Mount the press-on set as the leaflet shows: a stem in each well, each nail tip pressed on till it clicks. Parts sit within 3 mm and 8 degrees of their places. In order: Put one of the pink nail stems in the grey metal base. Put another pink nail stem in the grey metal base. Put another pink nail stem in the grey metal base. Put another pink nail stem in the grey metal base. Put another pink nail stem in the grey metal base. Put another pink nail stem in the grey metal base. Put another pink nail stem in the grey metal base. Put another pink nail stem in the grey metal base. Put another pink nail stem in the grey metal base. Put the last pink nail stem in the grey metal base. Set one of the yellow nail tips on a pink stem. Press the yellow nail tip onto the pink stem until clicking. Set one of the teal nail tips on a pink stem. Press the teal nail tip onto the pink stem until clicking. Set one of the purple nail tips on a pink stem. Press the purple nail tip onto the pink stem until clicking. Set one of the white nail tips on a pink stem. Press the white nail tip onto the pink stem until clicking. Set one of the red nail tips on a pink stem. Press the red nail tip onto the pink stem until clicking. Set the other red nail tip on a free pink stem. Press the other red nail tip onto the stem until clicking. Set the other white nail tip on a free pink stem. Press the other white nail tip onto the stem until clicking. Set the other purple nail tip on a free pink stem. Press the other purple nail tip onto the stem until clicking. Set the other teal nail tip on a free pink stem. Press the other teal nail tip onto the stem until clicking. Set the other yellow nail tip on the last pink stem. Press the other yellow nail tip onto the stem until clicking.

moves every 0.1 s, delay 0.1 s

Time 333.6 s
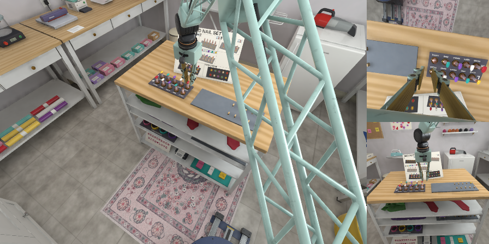C553 R515662451505599511414499551026e527508351

R554500475
R554499475
R553500475499500498500
R553500475
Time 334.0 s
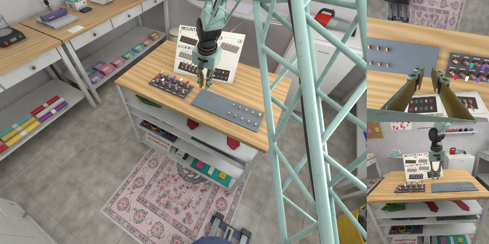C553 R537662441505599512414498551026e540498346

R553500474
R553499475499500499500
R553500474
R553500475500500498500
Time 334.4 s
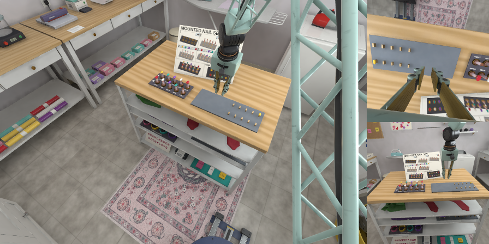C553 R562662429506599513414498551026e556490340

R553500475
R553500475
R553500475
R553500474500500499500
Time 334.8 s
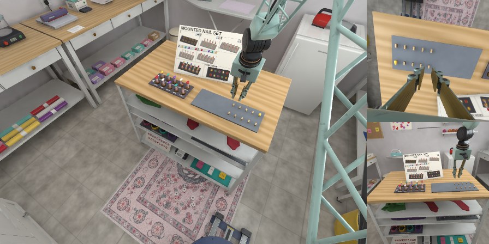C553 R584662418507599514414499551026e570485335

R553501475
R553502475500501498500
R549506477
R537516482
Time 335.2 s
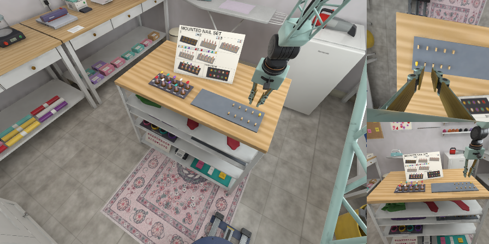C553 R603663409507599515414499551026e580483331

R525525488
R512526495
R504519498500500498500
R500509500
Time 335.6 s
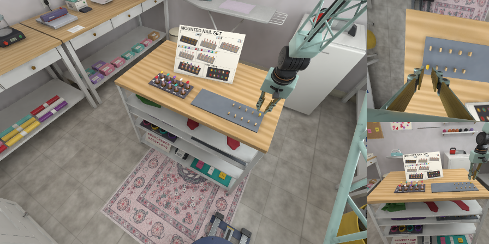C553 R612673405508599515414499551026e589488334

R499503501500500499500
hold
hold
hold
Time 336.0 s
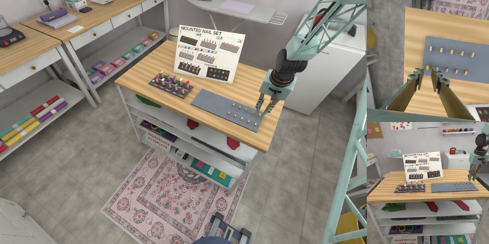C553 R612673405509598515414500551026e589489334

R501509500
R501518500
R501521500
R500514500
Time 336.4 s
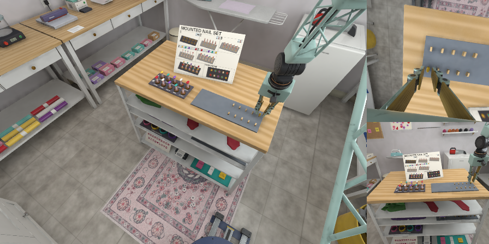C553 R612678405509599514414500551026e589491336

R500506499
hold
hold
R500500500500500500474
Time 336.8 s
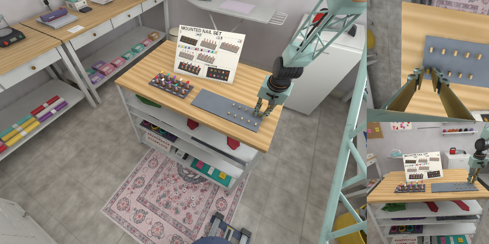C553 R613681405509599515414500551026e590494338

hold
hold
hold
hold
hold
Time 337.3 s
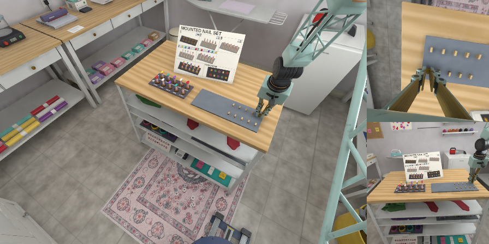C553 R613681405509599515414500551011e590494339

hold
hold
R500483500
R498465501
R489453504
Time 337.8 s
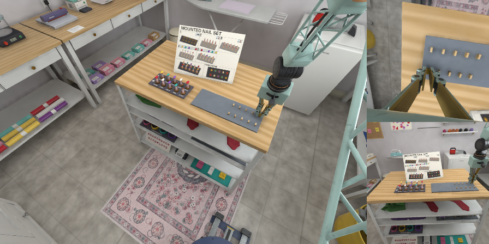C553 R612677405509598515414500551010e589489334

R478458510
R463472516
R453485520
R448497522
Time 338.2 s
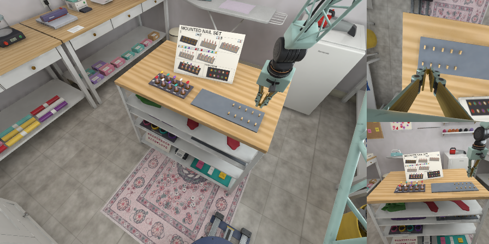C552 R602661410509598515414500551010e578482331

R446501522
R446501522
R447501522
R447500522
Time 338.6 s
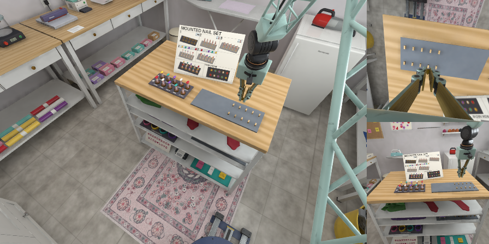C553 R583661418510599514414501551010e567484334

R447500522
R447500521
R448500522
R448500522
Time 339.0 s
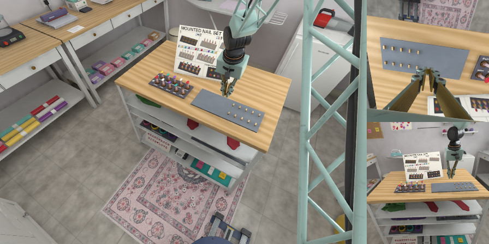C553 R561661426510599514414502551010e554488338

R448501522501500501500
R447501522
R447500522
R448500521
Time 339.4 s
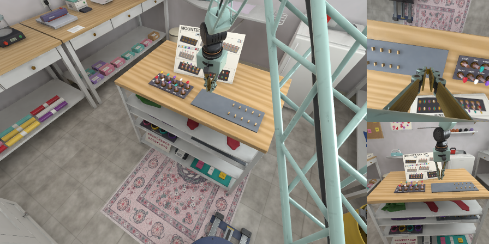C553 R536661437510599514414502551010e537495343

R448501522
R449500522
R450502521
R458505518
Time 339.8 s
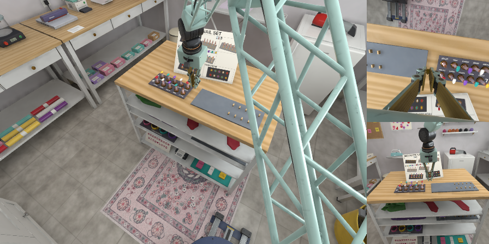C553 R518661445510599514414502551010e528501346

R468510513
R481513508
R493513503
R500509501
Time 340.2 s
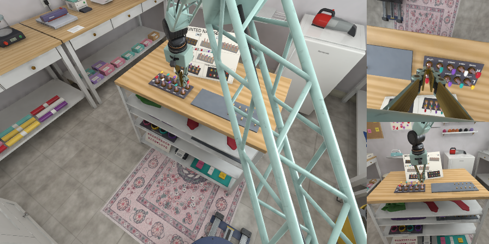C553 R503665451510599514414501551010e519509349

hold
hold
hold
hold
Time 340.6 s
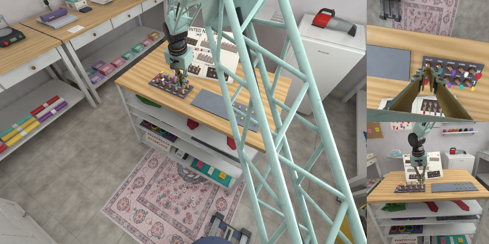C553 R503667451509598515414500551010e519509349

R501506500
R501511500
R500513500
R500509500
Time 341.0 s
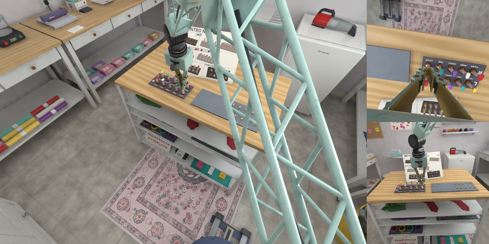C553 R503670451509599514414500551010e519511350

R500505500
R500504500
hold
R500502500500501500516
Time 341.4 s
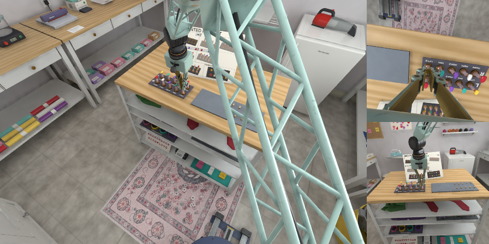C553 R503672451509598515414500551010e519512351

hold
hold
hold
hold
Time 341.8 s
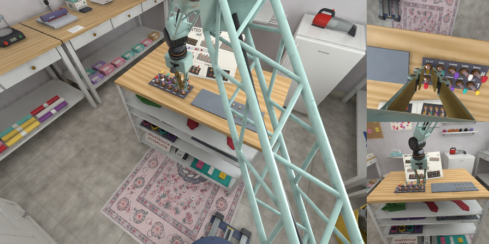C553 R503672451509598515415500552026e519513351

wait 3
R501493502
R502488504
R505487507
R506492509
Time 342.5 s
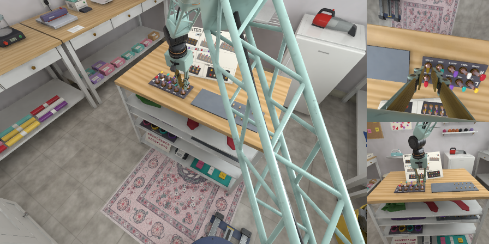C553 R504670452509598515415500552026e519512351

R505497507
hold
hold
R499501500500500500474
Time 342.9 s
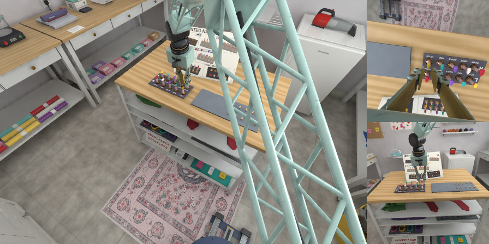C553 R506667454509599514415500552026e521512351

hold
R500500500
hold
hold
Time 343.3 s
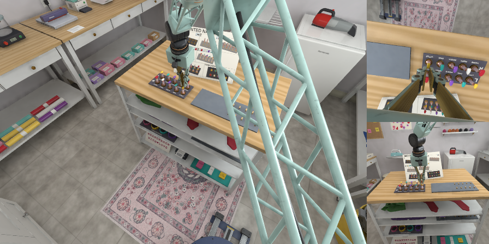C553 R505668454509599514414500552002e521512351

hold
hold
R500503500
R500506501
R500506501
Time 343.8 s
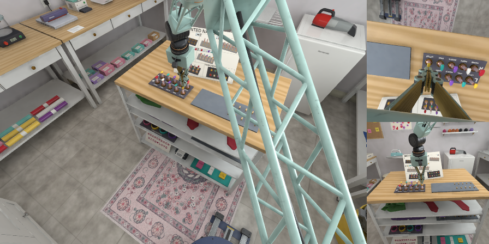C553 R505668454509599514415500552000e521512352

R500504500
hold
hold
hold
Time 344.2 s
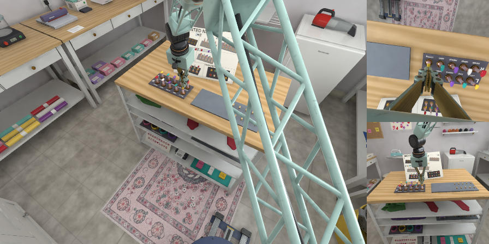C553 R505669454509599514415500552000e521513352

R500505500
R500507500
R501509500
R501511500
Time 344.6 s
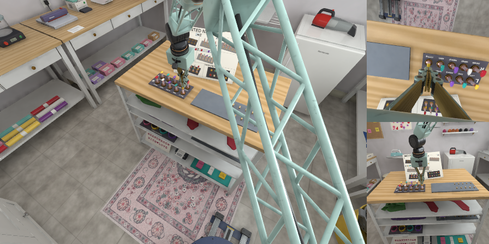C553 R505669455509599514414500552000e521513352

R501511500
R500510500
R500506500
R500502499
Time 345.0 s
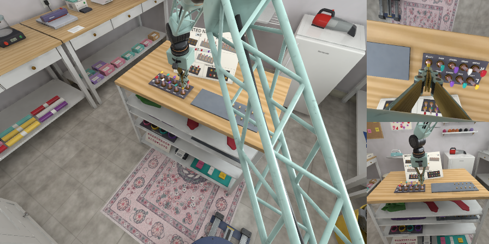C552 R505670455509599514415500552000e521514353

R500501499
hold
hold
R501486501500500500520
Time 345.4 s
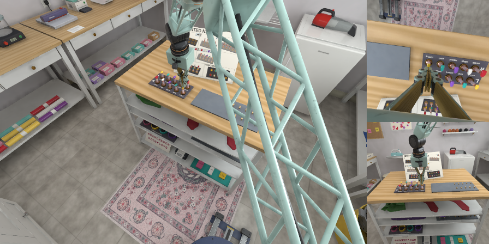C553 R505669454509599514415500552000e521513352

R502471502500500500540
R504457506501500500540
R506457510500500500540
R507462513499500500540
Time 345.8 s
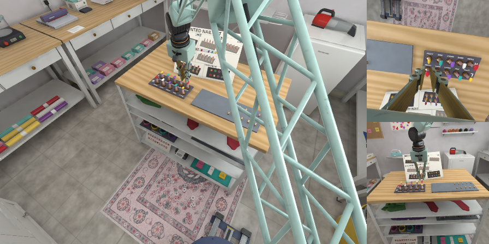C553 R507657456509598516414499552027e522508349

R507469512499500500540
R505479510500500500540
R504487506500500499540
R502493503500500499540
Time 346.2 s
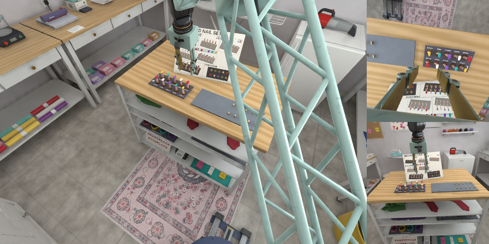C553 R509645460508599515414499552075e525504347

R501498501500500500540
R500500500500500500540
R500500500500500500540
R499500500500500500540
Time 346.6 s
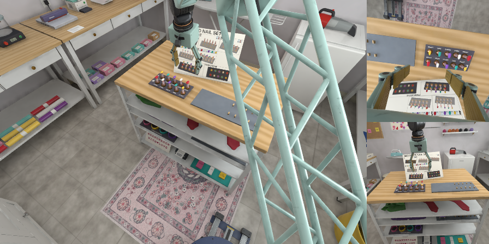C553 R509644461509599515414500552132e525504347

R500500500500500500537
hold
hold
hold
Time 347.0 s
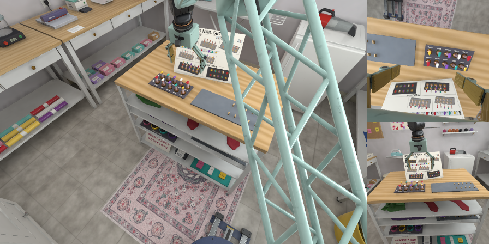C553 R509644461509599515414500552176e525504347

hold
hold
hold
hold
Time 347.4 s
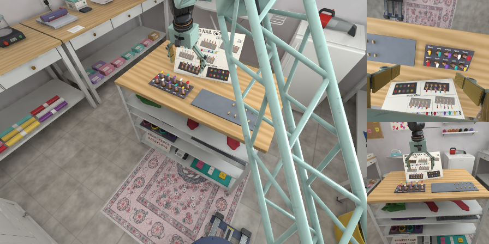C553 R509644461509599515414500552176e525504347

hold
hold
hold
hold
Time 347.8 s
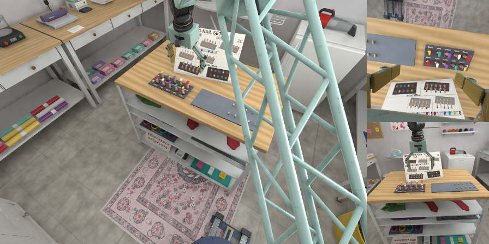C553 R509644461509599515414500552176e525504347

done
